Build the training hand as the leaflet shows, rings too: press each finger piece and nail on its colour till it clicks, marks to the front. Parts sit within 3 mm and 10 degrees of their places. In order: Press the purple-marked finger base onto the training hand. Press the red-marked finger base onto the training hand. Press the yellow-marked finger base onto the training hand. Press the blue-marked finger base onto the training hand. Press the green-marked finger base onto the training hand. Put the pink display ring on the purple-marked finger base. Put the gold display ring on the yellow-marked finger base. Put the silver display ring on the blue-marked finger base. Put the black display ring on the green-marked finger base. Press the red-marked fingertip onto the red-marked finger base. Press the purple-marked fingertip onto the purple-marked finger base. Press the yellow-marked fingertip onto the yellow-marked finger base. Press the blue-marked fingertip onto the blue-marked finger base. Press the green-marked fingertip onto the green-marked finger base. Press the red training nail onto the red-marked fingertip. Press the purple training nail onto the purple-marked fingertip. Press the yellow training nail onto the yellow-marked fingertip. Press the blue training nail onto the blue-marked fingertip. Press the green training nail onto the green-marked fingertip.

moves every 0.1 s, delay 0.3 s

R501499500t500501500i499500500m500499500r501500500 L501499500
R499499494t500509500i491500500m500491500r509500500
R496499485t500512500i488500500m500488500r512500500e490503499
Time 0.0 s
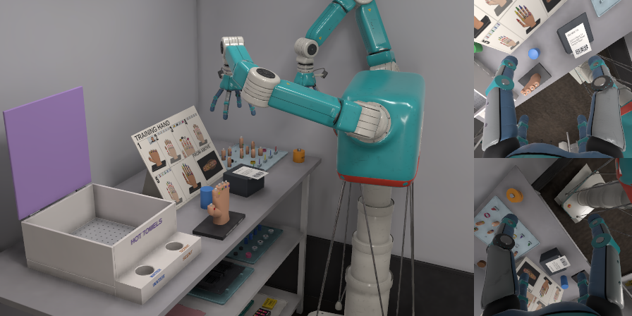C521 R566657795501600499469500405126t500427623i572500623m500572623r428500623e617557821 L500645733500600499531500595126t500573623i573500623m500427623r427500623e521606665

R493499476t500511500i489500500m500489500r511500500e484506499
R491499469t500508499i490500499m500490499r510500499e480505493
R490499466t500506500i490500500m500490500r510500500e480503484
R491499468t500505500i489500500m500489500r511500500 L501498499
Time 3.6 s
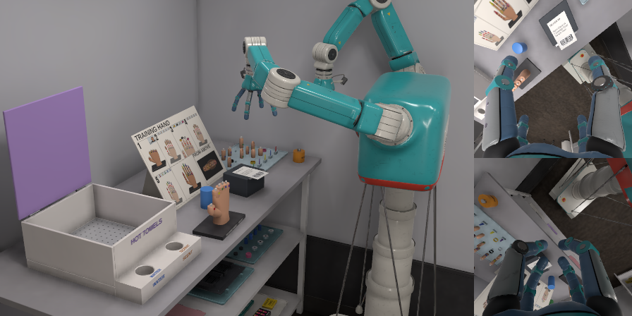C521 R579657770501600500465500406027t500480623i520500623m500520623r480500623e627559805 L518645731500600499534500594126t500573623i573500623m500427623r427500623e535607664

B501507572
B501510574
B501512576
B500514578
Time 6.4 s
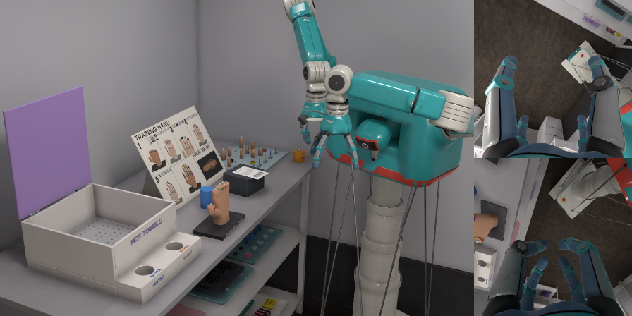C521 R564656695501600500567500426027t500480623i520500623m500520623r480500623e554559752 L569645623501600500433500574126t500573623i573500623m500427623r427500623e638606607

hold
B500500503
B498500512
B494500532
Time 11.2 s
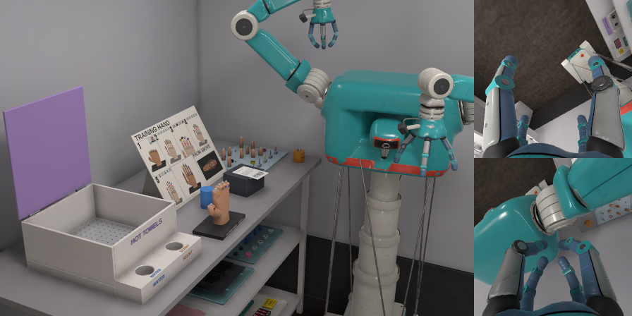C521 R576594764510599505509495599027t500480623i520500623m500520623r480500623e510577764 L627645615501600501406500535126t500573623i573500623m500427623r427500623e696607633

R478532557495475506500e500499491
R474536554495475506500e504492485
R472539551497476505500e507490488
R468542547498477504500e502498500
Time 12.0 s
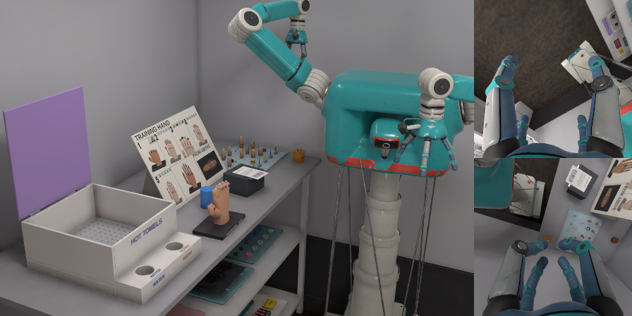C521 R556622811497599489437507578027t500480623i520500623m500520623r480500623e510578764 L627645615501600501406500535126t500573623i573500623m500427623r427500623e696607633

R461550532501478502500
R458552531502477501500
R457552528502477501500e492519514
R458552525503477502500e491522515
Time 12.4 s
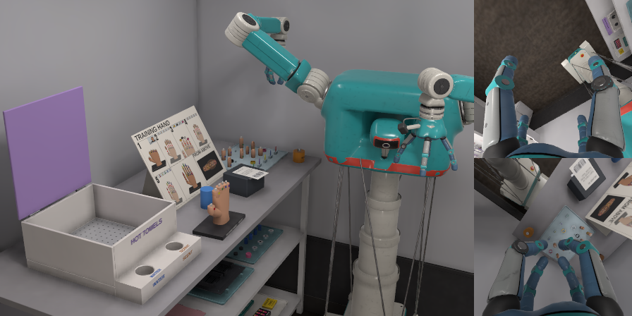C521 R540644826499599484415507551027t500480623i520500623m500520623r480500623e507583770 L627645615501600501406500535126t500573623i573500623m500427623r427500623e696607633

R459550523504478502500e491523514
R457550522505477502500e492524514
R456551522506477503500
R457548520506478504500
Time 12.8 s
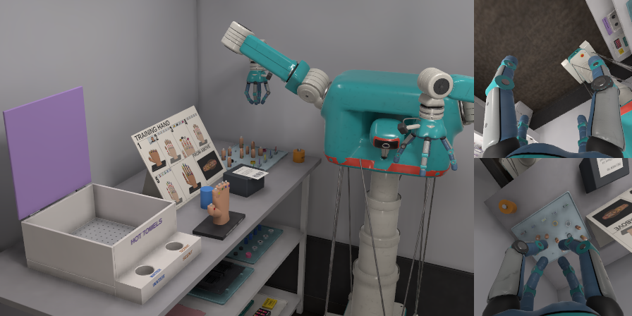C521 R522667837503599486402506519027t500480623i520500623m500520623r480500623e504591777 L627645615501600500406500535126t500573623i573500623m500427623r427500623e696607633

R461542517506481504500
R469532514506485503500
R476523511505488503500
R483515508503492503500
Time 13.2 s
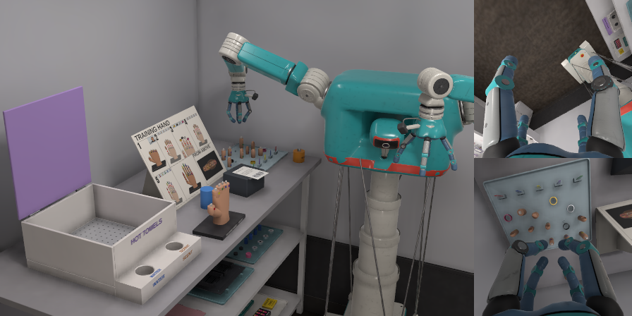C521 R504689846503600493401502485027t500480623i520500623m500520623r480500623e501602784 L627645615501600500406500535126t500573623i573500623m500427623r427500623e696607633

R489510505502495502500
R495504503
hold
R500499501
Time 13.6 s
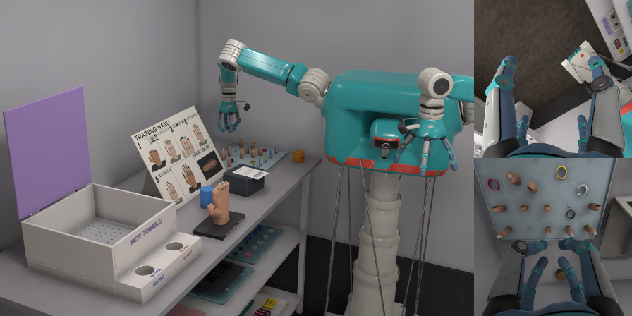C521 R494699850500600499405500469027t500480623i520500623m500520623r480500623e500609788 L627645615501600500406500535126t500573623i573500623m500427623r427500623e696607633

hold
hold
hold
R503505502500499500500
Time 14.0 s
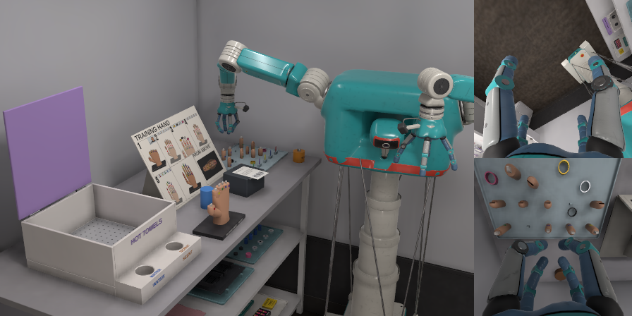C521 R493700851500600500405500468027t500480623i520500623m500520623r480500623e500610789 L627645615501600500406500535126t500573623i573500623m500427623r427500623e696607633

R505512503
R506516504501498500500
R505516504
R504513503
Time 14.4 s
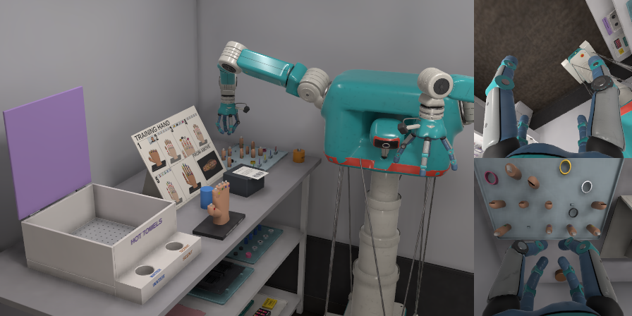C521 R494701851500600500405500468027t500480623i520500623m500520623r480500623e500610789 L627645615501600500406500535126t500573623i573500623m500427623r427500623e696606633

R504509502
R502504501
hold
hold
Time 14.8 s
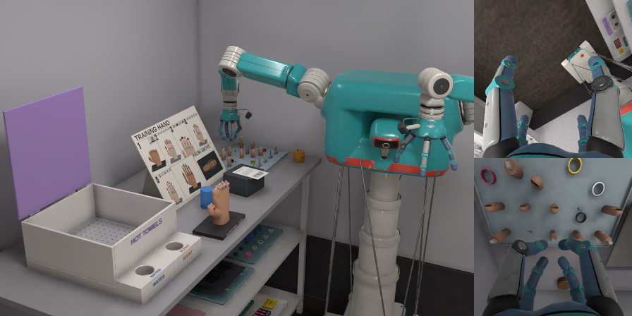C521 R496708853500600501406500466027t500480623i520500623m500520623r480500623e500615791 L627645615501600500406500535126t500573623i573500623m500427623r427500623e696607633

hold
hold
R500508500
R500518499499500500500
R500524499
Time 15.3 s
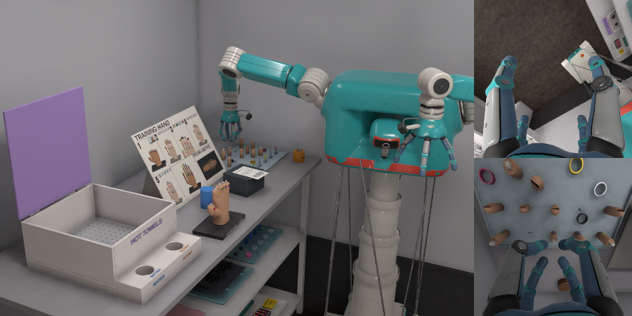C521 R497709853500600501406500466027t500480623i520500623m500520623r480500623e500616792 L627645615501600500406500535126t500573623i573500623m500427623r427500623e696607633

R500524500
R500519500
R500513500
R500507500
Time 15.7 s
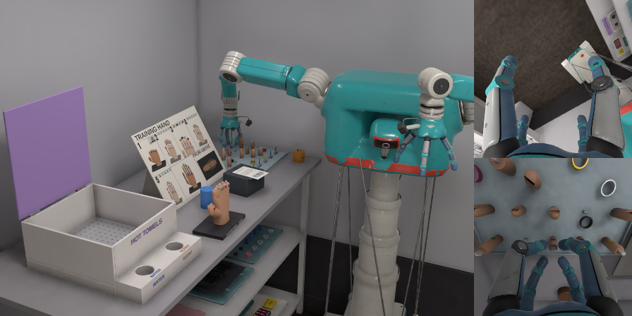C521 R497718853500600500406500466027t500480623i520500623m500520623r480500623e500620794 L627645615501600500406500535126t500573623i573500623m500427623r427500623e696607633

hold
hold
hold
hold
